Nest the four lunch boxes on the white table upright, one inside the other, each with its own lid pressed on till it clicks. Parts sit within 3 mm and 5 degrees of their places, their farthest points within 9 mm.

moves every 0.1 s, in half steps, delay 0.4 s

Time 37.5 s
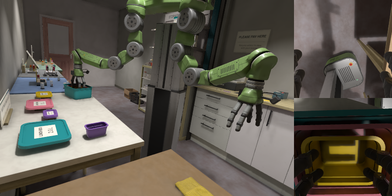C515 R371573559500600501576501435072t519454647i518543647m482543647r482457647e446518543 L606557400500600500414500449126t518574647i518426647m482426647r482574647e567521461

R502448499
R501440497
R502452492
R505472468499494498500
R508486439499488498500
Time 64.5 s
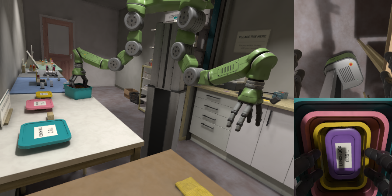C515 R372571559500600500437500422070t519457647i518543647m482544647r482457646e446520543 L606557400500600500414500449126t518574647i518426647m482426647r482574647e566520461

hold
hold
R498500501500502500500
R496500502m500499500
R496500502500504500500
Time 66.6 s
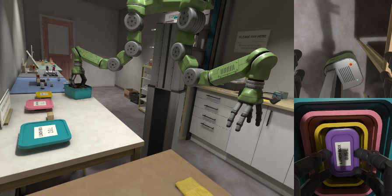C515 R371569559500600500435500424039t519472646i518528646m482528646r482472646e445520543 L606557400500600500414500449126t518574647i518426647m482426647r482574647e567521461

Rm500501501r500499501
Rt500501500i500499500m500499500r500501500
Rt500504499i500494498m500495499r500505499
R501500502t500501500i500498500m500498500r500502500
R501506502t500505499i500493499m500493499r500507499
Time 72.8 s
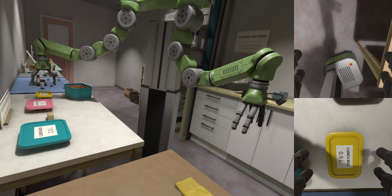C515 R328562521500600500417500444107t519438647i518562647m482561647r482439647e405506521 L608557397500600501419500441126t518574647i518426647m482426647r482574647e563521453

R504578498
R499582498 L498500496
R500566500499500503500
R501540502
R504516503
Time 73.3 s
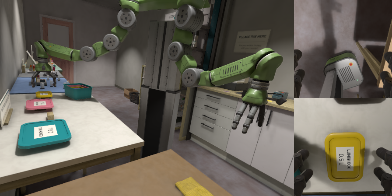C515 R329567521501600500417500444107t519438647i518562647m482561647r482439647e405507521 L609557398500600500419500441126t518574647i518426647m482426647r482574647e563521453

R504502503
hold
hold
Rt500503500i500498500m500499500r500502500
Rt500509500i500493500m500493500r500507500
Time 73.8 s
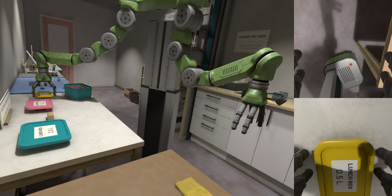C515 R328582521500600500417500444107t519438647i518562647m482561647r482439647e405509521 L608557397500600500419500441126t518574647i518426647m482426647r482574647e563521453

Rt500512500i500489500m500490500r500511500
Ri500489500m500490500r500511500
Rt500498500i500501500m500501500r500499500
Rt500498501i500495501m500495501r500504501
Rt500503501i500489501m500489501r500511501
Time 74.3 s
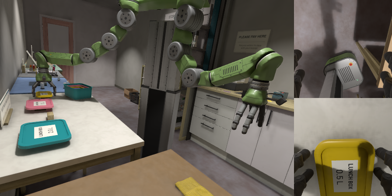C515 R328582521500600500417500444102t519442647i518559647m482560647r482441647e405509521 L608557397500600500419500441126t518574647i518426647m482426647r482574647e563521453

Rt500507501i500485501m500485501r500516501
hold
hold
R504478503i500488500
R507456505497498499500
R517434516495492496500
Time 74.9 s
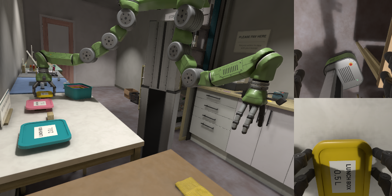C515 R328582521500600500417499444092t519445648i518553647m482554647r482445647e405509521 L608557397500600500419500441126t518574647i518426647m482426647r482574647e563521453

R533422528492490493500
R554422542489488492500
R571432553488486490500
R587446565489484488500
R597456575489484488500
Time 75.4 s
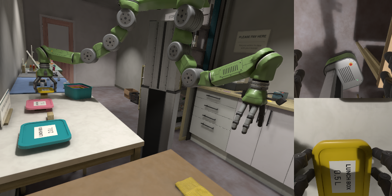C515 R331572523501600497419499441092t519445648i518553647m482554647r482445647e407509522 L608557397500600500419500441126t518574647i518426647m482426647r482574647e563521453

R602470581489484488500
R604480580488484486500
R603490579488484486500
R596494574491484487500
R577498559494488489500
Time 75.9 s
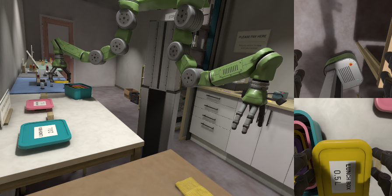C515 R349558536508599489426499432092t519445648i518553647m482554647r482445647e418511529 L608557397500600500419500441126t518574647i518426647m482426647r482574647e563521453

R556500541496494493500
R530502522
hold
hold
hold
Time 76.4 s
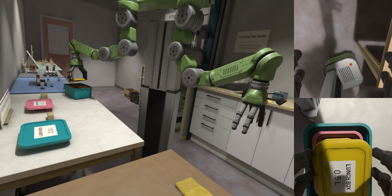C515 R373555554519597482435498424092t519445648i518553647m482554647r482445647e431504535 L608557397500600500419500441126t518574647i518426647m482426647r482574647e563521453

hold
hold
R497510495501500497500
R494522489502498495500e492502498
R495532491e494504497
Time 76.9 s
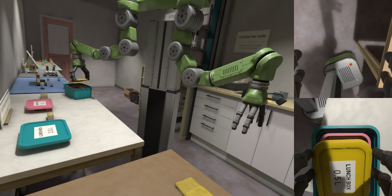C515 R376555557520596481436499423092t519445648i518553647m482554647r482445647e433503536 L608557397500600500419500441126t518574647i518426647m482426647r482574647e563521453

R498536496e499510498
R500536500e502514499
R501530502e502512499
R503522501e502506499
R503514501
hold
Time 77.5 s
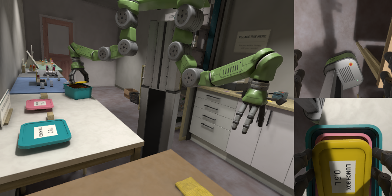C515 R376560555523596482437501423092t519445648i518553647m482554647r482445647e431504535 L608557397500600500419500441126t518574647i518426647m482426647r482574647e563521453

R501502502t500505500i500491500m500491500r500512500
Rt500502500i500497500m500497500r500504500
Rt500499500i500501500m500501500r500499500
Rt500498500i500501500m500501500r500499500
Rt500498500i500502500m500502500r500498500
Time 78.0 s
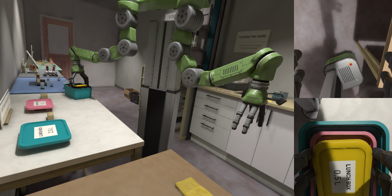C515 R376566555523596482437501423092t519445648i518553647m482554647r482445647e431506535 L608557397500600500419500441126t518574647i518426647m482426647r482574647e563521453

Rt500497500i500502500m500502500r500498500
Ri500503500m500503500r500497500
Rt500498500i500503500m500502500r500498500
Ri500503500m500502500r500499500
hold
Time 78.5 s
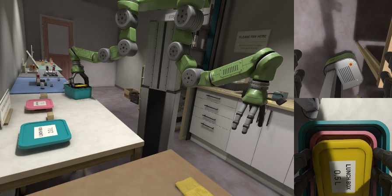C515 R376567555523596482437501423096t519443647i518555647m482556647r482442647e431506535 L608557397500600500419500441126t518574647i518426647m482426647r482574647e563521453

Rt499499500
Rt499499499m500501499
hold
Ri500501500
Rm500501500
Rt500504500i500499499m500497500r500502500
R497500504503500505500t500509500i500493499m500491500r500508500
R494502506508500511500t500512500i500489500m500488500r500511500
R492502506513500516500t500509500i500488500m500488500r500511500
R491502509514500518500t500506500i500494500m500495500r500505500
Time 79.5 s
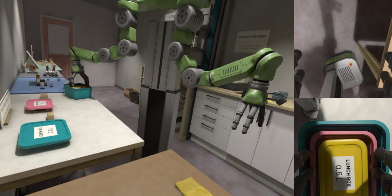C515 R376567555523596482437501423104t518440647i518559647m482560646r482440647e431506535 L608557397500600500419500441126t518574647i518426647m482426647r482574647e563521453

R490502510515500519500t500504500i500495500m500495500r500505500
R490502510515500519500t500496500i500498500m500498500r500502500
R491504509512498518500t500498500i500491500m500491500r500509500
R493502508510498515500t500499500i500498500m500499500r500502500
Ri500499500m500499500
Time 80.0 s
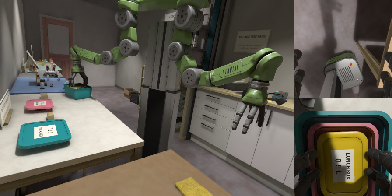C515 R373567557512599491437500423078t518453647i518547647m482547646r482452647e436510533 L608557397500600500419500441126t518574647i518426647m482426647r482574647e563521453

R499500503t500507500i500496500m500496500r500505500
Rt500504500i500502500m500502500r500499500
Rt500504500i500501500m500501500r500501500
Rt500502500i500501500m500502500r500499500
R500504500
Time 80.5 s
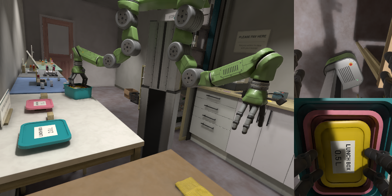C515 R371568559500600500437500422074t518452647i518543647m482542646r482457647e441515530 L608557397500600500419500441126t518574647i518426647m482426647r482574647e563521453

R500512500
R502520499
R504524500
R506526499
R508536498
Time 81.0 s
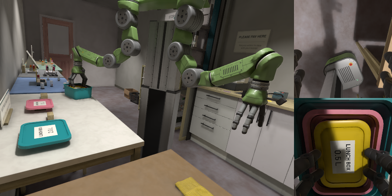C515 R371568559500600500437500422069t518458647i518542647m482542646r482458647e441515530 L608557397500600500419500441126t518574647i518426647m482426647r482574647e563521453

R508540498499500498500
hold
hold
R506538499m500499501
R504526500i500499502
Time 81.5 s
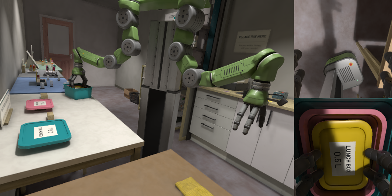C515 R371570559498600501437499422069t518458646i518543646m482543646r482458646e442516530 L609558397499600501419500441126t518574647i518426647m482426647r482574647e563521453

R500508500
R498488501t501500501m500498501
R499468503i500499501r500499501
R501460502r500500501
Rt500500499i500500499m500500499r500501500
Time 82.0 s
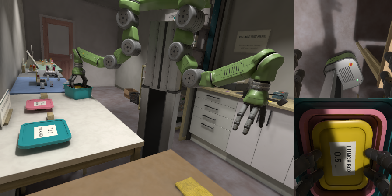C515 R371570559499600500437499422069t518458646i518543646m482543646r482458646e441516530 L609558397499600500419500441126t518574647i518426647m482426647r482574647e563521453

Rr500501499
R500498500r500500499
Rm500501500
R497496495
R498486483
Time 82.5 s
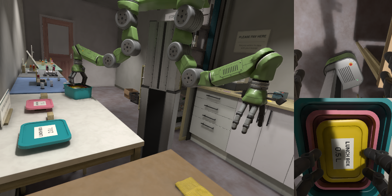C515 R371565559500600500437500422067t519458647i518542647m482541647r482458647e441514530 L608557397500600500419500441126t518574647i518426647m482426647r482574647e563521453

R494482458500504500500t500495500i500506500m500506500r500495500
R488486422500506500500t500489500i500511500m500511500r500489500
R484494393500510500500t500484500i500516500m500516500r500484500
R479498375500512500500t499483500i500517500m500518500r500482500
R478500369500512500500t499485501i500518500m500518500r500482500
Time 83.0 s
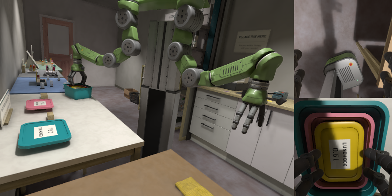C515 R370563557500600500437500422068t519458646i518542646m482542646r482458646e441513530 L608557397500600500419500441126t518574647i518426647m482426647r482574647e563521453

R477500367498512501500t500483499i500518499m500518499r500482499e487500471
R479500366497512499500t500483496i500517496m500516496r500484496
R477500367497512499500t500489497r500490497
R478500369498512501500t500494498
R478502369498514501500
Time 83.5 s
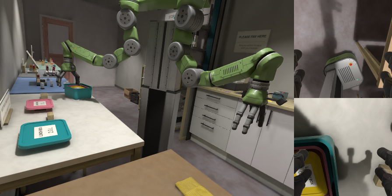C515 R365562527500600501430501429116t518434647i518566647m482567647r482433647e441515523 L608557397500600500419500441126t518574647i518426647m482426647r482574647e563521453

R477508367498514501500m500501500
R478516369496512502500
R481528383496510502500 L501500502
R484538406496510502500
R488546436498508501500
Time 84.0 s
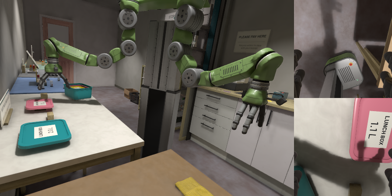C515 R360562493501600501422501437126t518420643i518580643m482579643r482420643e433514513 L608557397500600500419500441126t518574647i518426647m482426647r482574647e563521453

R495548464
R497538486
R499520498
hold
hold
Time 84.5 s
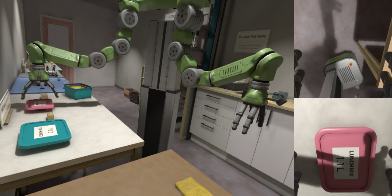C515 R355572468500600501417501444126t518420643i518580643m482580643r482420643e424514502 L608558397500600500419500441126t518574647i518426647m482426647r482574647e563521453

hold
hold
hold
R498498501
hold
hold
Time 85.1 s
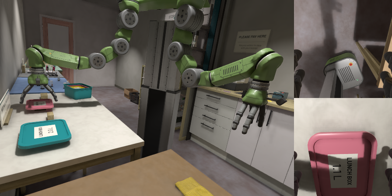C515 R355575467500600501417500444126t518420643i518580643m482580643r482420643e424515501 L608557397500600500419500441126t518574647i518426647m482426647r482574647e563521453

hold
R504516503
R507532501497500499500
R507536501
R503526501
R501514502
